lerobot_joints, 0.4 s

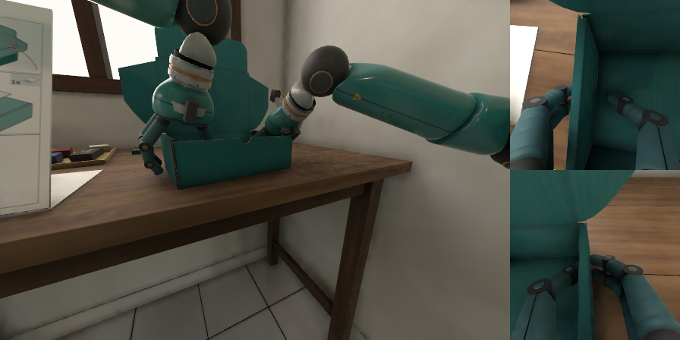R joints 63 60 -25 122 -147 76 -44, 614 -198 33, 77 14 -62, 21 -98 3, 5, tips 0 -22 145, 12 0 144, -12 0 145. L joints 130 35 -91 99 -99 93 16, 522 18 25, 34 28 -90, 28 -94 -19, 38, tips 0 27 145, 12 -28 147, -12 -28 147. Torso joints 333. Base. Head -18 16. Camera 175 -29 102, 91 -30 -27, -31 -95 0
{"right_j1.pos": 62.9, "right_j2.pos": 59.5, "right_j3.pos": -24.6, "right_j4.pos": 122.5, "right_j5.pos": -146.9, "right_j6.pos": 76.0, "right_j7.pos": -44.5, "right_grip.pos": 4, "right_thumb_x.pos": 0.0, "right_thumb_y.pos": -21.7, "right_thumb_z.pos": 144.8, "right_index_x.pos": 11.5, "right_index_y.pos": -0.1, "right_index_z.pos": 144.5, "right_middle_x.pos": -11.5, "right_middle_y.pos": 0.1, "right_middle_z.pos": 144.7, "left_j1.pos": 130.5, "left_j2.pos": 35.4, "left_j3.pos": -91.0, "left_j4.pos": 99.2, "left_j5.pos": -99.1, "left_j6.pos": 92.9, "left_j7.pos": 15.6, "left_grip.pos": 30, "left_thumb_x.pos": 0.0, "left_thumb_y.pos": 27.4, "left_thumb_z.pos": 144.8, "left_index_x.pos": 11.5, "left_index_y.pos": -28.0, "left_index_z.pos": 146.8, "left_middle_x.pos": -11.5, "left_middle_y.pos": -28.0, "left_middle_z.pos": 147.0, "t1.pos": 333.2, "forward.pos": 0.0, "left.pos": 0.0, "turn_left.pos": 0.0, "pan.pos": -18.1, "tilt.pos": 16.0}

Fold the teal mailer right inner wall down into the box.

{"right_j1.pos": 63.9, "right_j2.pos": 58.5, "right_j3.pos": -26.0, "right_j4.pos": 122.4, "right_j5.pos": -147.8, "right_j6.pos": 78.5, "right_j7.pos": -42.9, "right_grip.pos": 0, "right_thumb_x.pos": 0.0, "right_thumb_y.pos": -8.7, "right_thumb_z.pos": 140.2, "right_index_x.pos": 11.5, "right_index_y.pos": -5.1, "right_index_z.pos": 142.4, "right_middle_x.pos": -11.5, "right_middle_y.pos": -5.8, "right_middle_z.pos": 141.9, "left_j1.pos": 129.7, "left_j2.pos": 34.4, "left_j3.pos": -91.9, "left_j4.pos": 98.1, "left_j5.pos": -99.3, "left_j6.pos": 92.6, "left_j7.pos": 15.0, "left_grip.pos": 46, "left_thumb_x.pos": 0.0, "left_thumb_y.pos": 48.1, "left_thumb_z.pos": 148.2, "left_index_x.pos": 11.5, "left_index_y.pos": -27.8, "left_index_z.pos": 146.9, "left_middle_x.pos": -11.5, "left_middle_y.pos": -28.7, "left_middle_z.pos": 147.1, "t1.pos": 332.2, "forward.pos": 0.1, "left.pos": 0.0, "turn_left.pos": 0.0, "pan.pos": -18.1, "tilt.pos": 16.0}
